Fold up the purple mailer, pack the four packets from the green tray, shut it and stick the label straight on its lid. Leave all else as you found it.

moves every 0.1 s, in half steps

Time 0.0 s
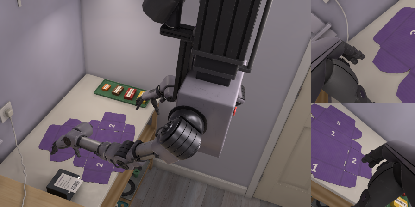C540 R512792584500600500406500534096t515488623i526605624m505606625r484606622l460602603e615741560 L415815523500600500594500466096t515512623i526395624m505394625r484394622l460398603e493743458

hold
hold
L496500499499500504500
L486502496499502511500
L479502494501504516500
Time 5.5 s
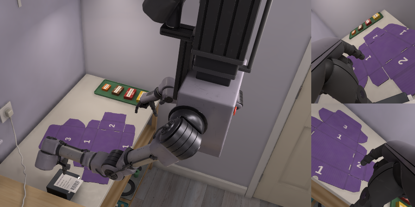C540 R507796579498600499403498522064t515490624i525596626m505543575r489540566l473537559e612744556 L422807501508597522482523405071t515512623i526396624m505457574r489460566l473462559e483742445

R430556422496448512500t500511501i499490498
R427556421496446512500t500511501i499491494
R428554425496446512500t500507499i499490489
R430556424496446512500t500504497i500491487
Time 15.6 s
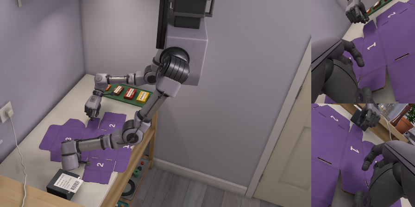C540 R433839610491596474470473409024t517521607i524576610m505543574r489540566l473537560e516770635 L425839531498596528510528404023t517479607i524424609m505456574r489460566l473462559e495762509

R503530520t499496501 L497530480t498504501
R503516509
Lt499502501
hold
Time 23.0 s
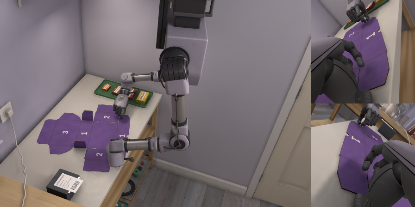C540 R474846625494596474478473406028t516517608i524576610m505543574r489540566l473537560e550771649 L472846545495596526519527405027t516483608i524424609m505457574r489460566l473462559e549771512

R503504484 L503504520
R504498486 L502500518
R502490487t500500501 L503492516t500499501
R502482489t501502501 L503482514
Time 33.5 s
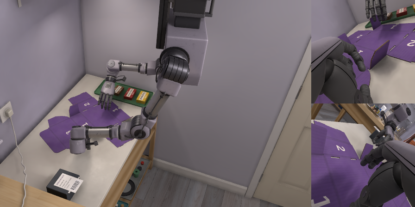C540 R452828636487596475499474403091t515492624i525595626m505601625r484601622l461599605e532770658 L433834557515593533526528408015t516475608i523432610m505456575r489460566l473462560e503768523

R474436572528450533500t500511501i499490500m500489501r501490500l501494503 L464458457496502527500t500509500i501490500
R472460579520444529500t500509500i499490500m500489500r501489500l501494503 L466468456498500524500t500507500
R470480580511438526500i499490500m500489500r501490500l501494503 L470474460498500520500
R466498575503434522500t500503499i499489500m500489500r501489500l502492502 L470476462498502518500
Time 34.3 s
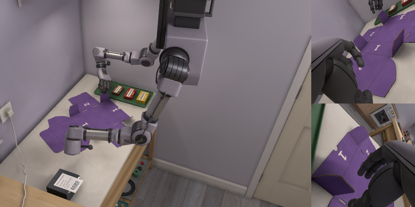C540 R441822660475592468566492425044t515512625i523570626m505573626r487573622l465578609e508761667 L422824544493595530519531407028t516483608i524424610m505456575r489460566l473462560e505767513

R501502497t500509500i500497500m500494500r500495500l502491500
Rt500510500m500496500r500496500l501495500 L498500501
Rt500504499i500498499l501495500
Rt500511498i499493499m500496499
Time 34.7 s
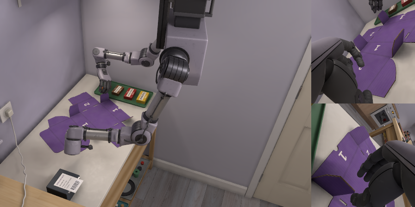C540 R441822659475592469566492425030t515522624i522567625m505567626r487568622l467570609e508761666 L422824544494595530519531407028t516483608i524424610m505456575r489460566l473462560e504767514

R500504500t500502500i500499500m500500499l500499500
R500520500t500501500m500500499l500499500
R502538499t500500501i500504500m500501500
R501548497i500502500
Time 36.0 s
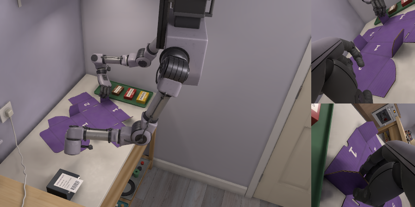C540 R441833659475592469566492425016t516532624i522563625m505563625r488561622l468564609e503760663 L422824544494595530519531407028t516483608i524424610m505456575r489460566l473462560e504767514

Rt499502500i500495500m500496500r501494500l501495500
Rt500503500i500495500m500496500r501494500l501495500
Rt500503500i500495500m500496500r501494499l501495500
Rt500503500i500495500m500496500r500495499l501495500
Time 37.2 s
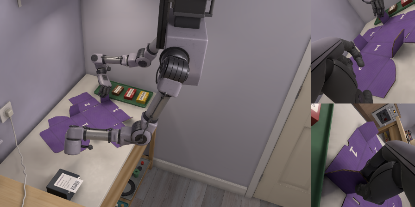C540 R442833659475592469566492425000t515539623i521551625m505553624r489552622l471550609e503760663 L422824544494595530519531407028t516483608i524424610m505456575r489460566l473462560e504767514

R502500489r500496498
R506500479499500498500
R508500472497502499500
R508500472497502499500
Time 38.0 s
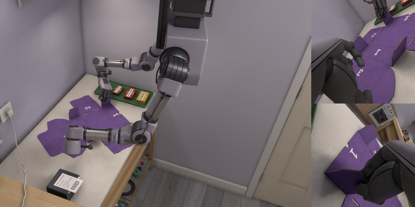C540 R444833650477592467565489425000t515539623i521551625m505552624r489551621l471550609e509764659 L422824544494595530519531407028t516483608i524424610m505456575r489460566l473462560e504767514

R523500461497510497500
R526500459497514497500
R532500462497516497500
R533500461497518497500
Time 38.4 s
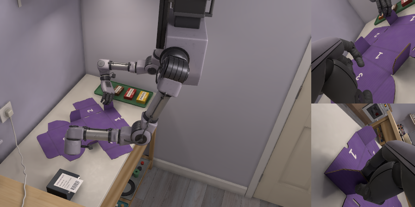C540 R450833641477592468557486419000t515539623i521551625m505552624r489551621l471550609e518768656 L422824544494595530519531407028t516483608i524424610m505456575r489460566l473462560e504767514

R536502463495520497500
R535500465495522497500
R533500466495522497500
R531500466497520497500
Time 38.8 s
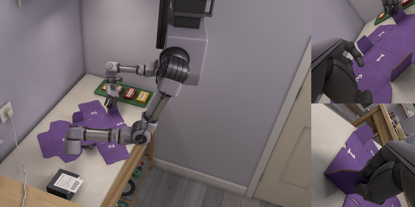C540 R457833633474591469544483412000t515539623i521551625m505552624r489551621l471550609e531771654 L422824544494595530519531407028t516483608i524424610m505456575r489460566l473462560e504767514

R529502467497518497500
R528502470495516497500t503520492m500496498r500498499
R519500481497512499500
Rt504523490i499485493m500495497r500497499
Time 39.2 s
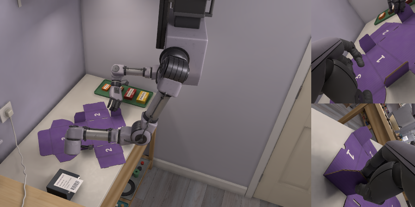C540 R462833627472591470534480408000t515539623i521551625m505552624r489552621l471550609e540772651 L422824544494595530519531407028t516483608i524424610m505456575r489460566l473462560e504767514

Rt503521491i499486493
Rt503520492i499487494m500495498
hold
hold
R512502485497508499500
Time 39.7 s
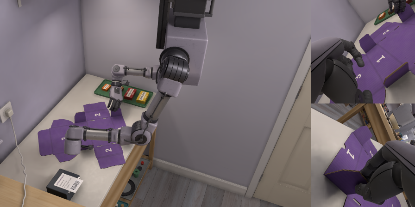C540 R462833627472591470533480408000t515539623i521551625m505552624r489551621l471550609e540772651 L422824544494595530519531407028t516483608i524424610m505456575r489460566l473462560e504767514

R526502470496518499500
R535502461495522497500t503522491i499486494m500495497
R534502463495524497500t504525489i499484493m500494497r500496498
R530502465495524497500t504528486i499482491m500493496r500495498
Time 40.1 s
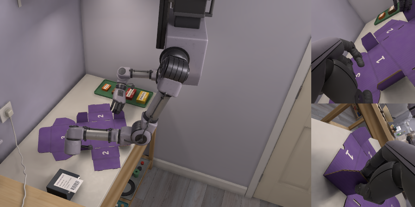C540 R467833622469591472522478405000t515539623i521551625m505552624r489552621l471549609e551772647 L422824544494595530519531407028t516483608i524424610m505456575r489460566l473462560e504767514

R530502465496522499500t505529486
R528502465496518499500
R523502469496516499500
R520502472496516499500
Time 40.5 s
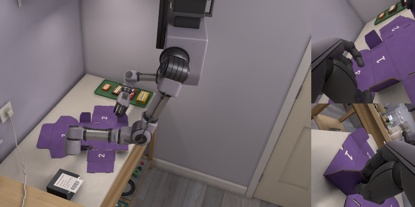C540 R473833614466590474506474404000t515539623i521551625m505552624r489551621l471549609e560771640 L422824544494595530519531407028t516483608i524424610m505456575r489460566l473462560e504767514

R519502475497514499500t504526488i499483492m500494497
R513502483t505529486i499482491m500493496
hold
hold
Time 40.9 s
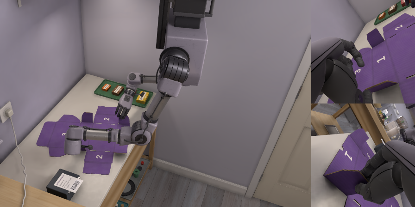C540 R475833611465590475500473404000t515539623i521551625m505552624r489551621l471549609e564770636 L422824544494595530519531407028t516483608i524424610m505456575r489460566l473462560e504767514

Rt505528486
hold
L500504500
L500524506502500499500
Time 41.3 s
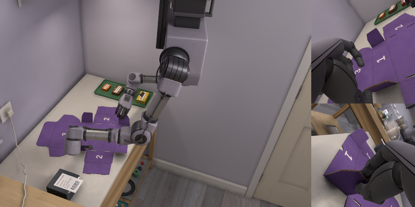C540 R475833611465590475500473404000t515539623i521551625m505552624r489551621l471549609e564770636 L422825544494595530519531407028t516483608i524424610m505456575r489460566l473462560e504767514

L501546515504500501500
L501554523507500502500
L499548530507498502500
L498532539509496501500
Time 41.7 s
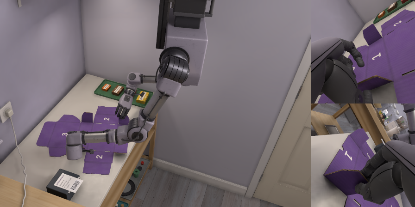C540 R475833611465590475500473404000t515539623i521551625m505552624r489551621l471549609e564770636 L422835550493593535519536409028t516483608i524424610m505456575r489460566l473462560e500766516

L498512545511494502500
L499496547511494502500
L502494550509496503500
L501500548507498502500
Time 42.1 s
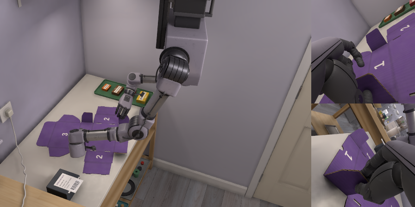C540 R475833611465590475500473404000t515539623i521551625m505552624r489551621l471549609e564770636 L422835560490590542521543412028t515484608i524424610m505456575r489460566l473462560e501767521

Ri498481490r500495498 L501510546
L501520540
L501528535t500498500
L499528523501498502500
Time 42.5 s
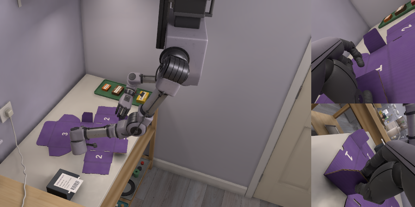C540 R475833611465590475500473404000t515539623i521551625m505552624r489551621l471549609e564770636 L422839568490590542521544413028t515483608i524424610m505456575r489460566l473462560e499766526

L501524516
L501494496493500498500
L499464473488502496500
L501450453484504495500
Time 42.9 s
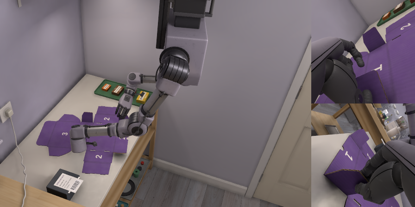C540 R475833611465590475500473404000t515539623i521551625m505552624r489550621l471549609e564770636 L422836565491592537522539410027t515483608i524424610m505456575r489460566l473462560e500766527

L507452445484506497500
L529462442487506498500
L557476443491506497500t500501500
L583492447493504498500
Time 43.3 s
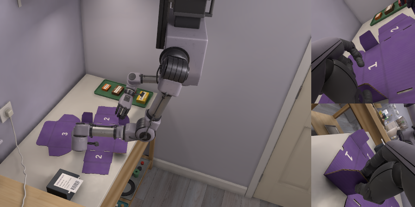C540 R475833611465590475500473404000t515539623i521551625m505552624r489550621l471549609e564770636 L428830555493595530519531407027t515483608i524424610m505456575r489460566l473462560e509770522

L594500454495502497500
L597510463
L591514469
Rt504527487 L585518478
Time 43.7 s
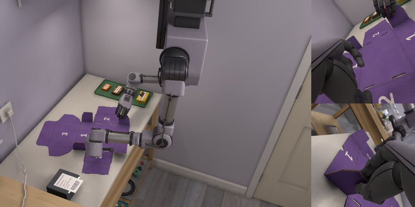C540 R475833611465590475500473404000t515539623i521551625m505552624r489550621l471549609e564770636 L449831546494596527518528406028t515483608i524424610m505456575r489460566l473462560e529772514

L579520484503500501500
L578524487
L576526487504500501500
L578526487
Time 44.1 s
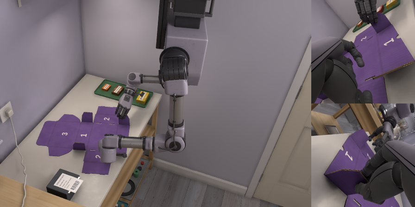C540 R475833611465590475500473404000t515539623i521551625m505552624r489550621l471549609e564770636 L465836543494595530518530406028t515483608i524424610m505456575r489460566l473462560e544771509

L573524486
L546516493502500499500
L518506498
hold
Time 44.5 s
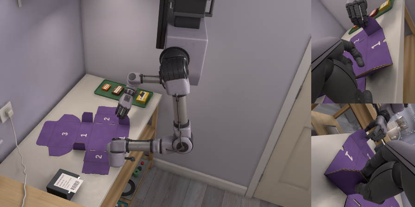C540 R475833611465590475500473404000t515539623i521551625m505552624r489550621l471549609e564770636 L473839542494595530518531407028t515483608i524424610m505456575r489460566l473462560e551769506

hold
L498500520503504501500
L496500539507508502500
L498494551511510501500
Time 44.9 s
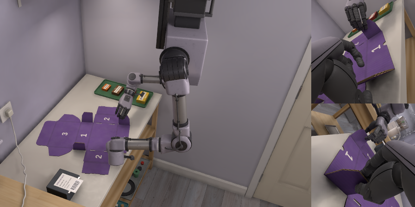C540 R475833611465590475500473404000t515539623i521551625m505552624r489550621l471549609e564770636 L473839547494594534515534407028t515483608i524424610m505456575r489460566l473462560e550770509

L501488548511512501500
L503482547513512502500
L502480550513510502500
L502490550511506501500t500499500
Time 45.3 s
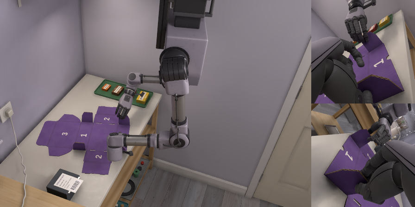C540 R475833611465590475500473404000t515539623i521551625m505552624r489550621l471549609e564770636 L474835557496591542507542410028t515484608i524424610m505456575r489460566l473462560e548771515

L501502552511504501500
L501516546511502501500
L500526538509500501500
L501530529506500500500
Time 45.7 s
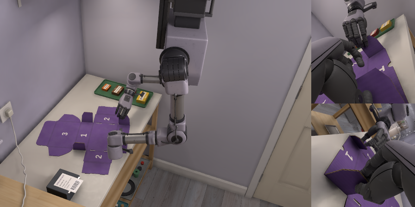C540 R475833611465590475500473404000t515539623i521551625m505552624r489550621l471549609e564770636 L474838566496588548506548413028t515484608i524424610m505456575r489460566l473462560e546772522

Ri498480489r500495497 L501526521t501499500
L501502502493500498500
L500474481480498498500
L499460466478494499500
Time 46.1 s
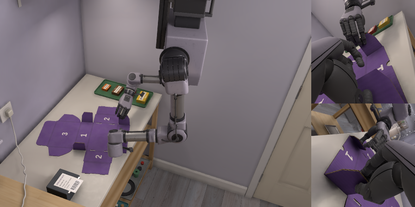C540 R475833611465590475500473404000t515539623i521551625m505552624r489550621l471549609e564770636 L474837565497591541507541409027t516483608i524424610m505456575r489460566l473462560e547772525

L497458459480490498500
L495462453484486497500
Rt503521492i499485493m500495498r500497499 L492464456487486498500t499501500i500499500
Rt501507498i500495498m500498499r500499500 L483470476t499505504i500496504
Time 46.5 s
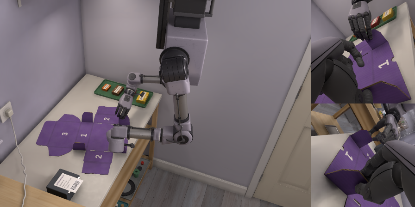C540 R475833611465590475500473404000t515539624i521551625m505552624r489550621l471549609e564770636 L473829556495595531516531406028t516483608i524423610m505456575r489460566l473462560e553771521

Rt500499500i500501500m500501500r500501500 L472474499501502502500t499508509i500495508
Rl500501500 L462474513504506501500t500508510i500495509
Ri500501500m500501500r500501499l500502500 L463476515506508500500i500494507
Rt500500499m500501500r500501500 L465476514506508500500
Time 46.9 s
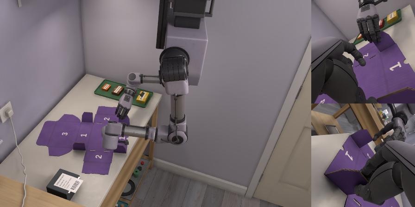C540 R475833611465590475500473404001t515537624i521553625m505554624r489552621l471551609e564770636 L465824559496594534512534407041t515492619i524415620m505456575r489460566l473462560e547772521

Rt500498500i500503500m500503500r500503500l499504500 L465476514504508501500t500501501
Rt500493500i501510500m500507500r499509500l498509501 L465476514504508501500t500501501
R500498500t500489501i501513500m500511501r499509500l498512500 L465482516504506501500
R499486498i501511500m500510501r499512501l497513500 L461506524504506501500
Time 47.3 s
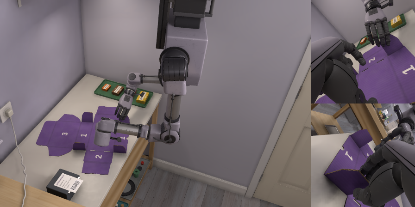C540 R475833611465590475500473404019t515529624i522564625m505562624r488561621l469561610e564770636 L458820562497593537507537407042t515493620i524414621m505456575r489460566l473462560e538773523

R500472500t500495500l498508499 L456534534504504501500
R501464502t500499500l499506500 L455548541504504501500
R500462500m500501500r500502500 L455550541
R499462498 L455550541503502501500
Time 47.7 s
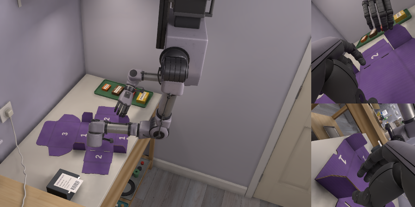C540 R475825611464590475500473404026t515526624i522567625m505567625r487567622l467568610e566769636 L449830570498592540505540408042t515493620i524414621m505456575r489460566l473462560e525773529

R500466500 L457546536503502501500
R500480500 L473528522
L490510508
hold
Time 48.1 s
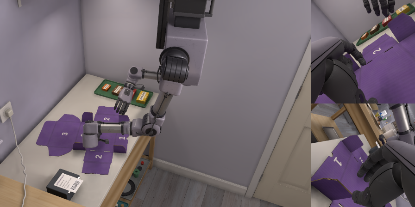C540 R475822611465590475500473404026t515526624i522567625m505567625r487567622l467569610e567769635 L444835574498591541504541409042t515493620i524414621m505456575r489460566l473462560e516771532

R502500499
hold
Rt500496501i500506502m500497498r500499500
Rt500484502i502518503m500484486r501488493l501494498
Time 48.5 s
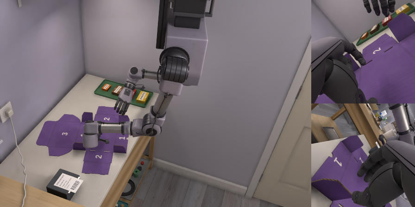C540 R475822611465590475500473404028t515524625i523571626m505565623r487567621l467568610e567769636 L444835574498591541504541409042t515493620i524414621m505456575r489460566l473462560e517771532

Rt500471501i503527501m500479470r502477476l504479488
Rt501469499i503529498m500482459r501474457l506469469
Rt500476497i502520497m500493466r500487458l504478459
Rm500498484l501490466
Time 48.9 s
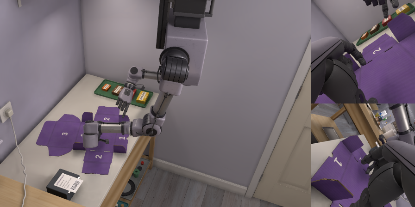C540 R475822611465590475500473404068t515491624i526603625m505544579r489540575l473537572e567769636 L444835574498591541504541409042t515493620i524414621m505456575r489460566l473462560e517771532

Rm500499494r500499490
Rm500500497r500500494
Rl500501496
hold
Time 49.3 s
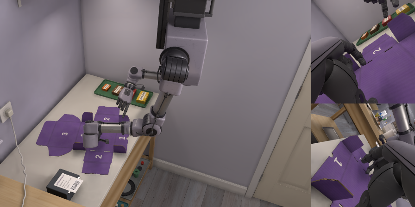C540 R475822611465590475500473404071t515488623i526604625m505544575r489540567l473537560e567769636 L444835574498591541504541409042t515493620i524414621m505456575r489460566l473462560e517771532

Rr500500499
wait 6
R468516536493506485500t500508502i499495501
R434534573486510471500t500512502i499492501
R416542600487512467500t500514501i499489500
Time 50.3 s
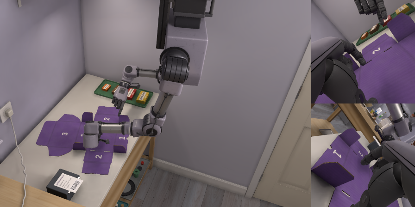C540 R467826620475592471492468406059t515497625i525597626m505544575r489540566l473537559e559770646 L444835574498591541504541409042t515493620i524414621m505456575r489460566l473462560e517771532

R425546597492510471500t500512497i499490500
R440550586498508475500t500509493i499490495
R446550579501508478500t500509489i499490490
R455548568505508484500t500509486i499490486
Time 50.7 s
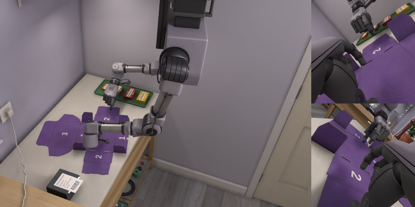C540 R455836638490595469481468407037t515511616i524582618m505544575r489540566l473537559e537770660 L444835574498591541504541409042t515493620i524414621m505456575r489460566l473462560e517771532

R469544553508506487500t500504493i499493490
R486528528508504493500t500504495i500497494
Rt500502500i500499500
Rt501508498i500493499m500500497r500500498l500500499
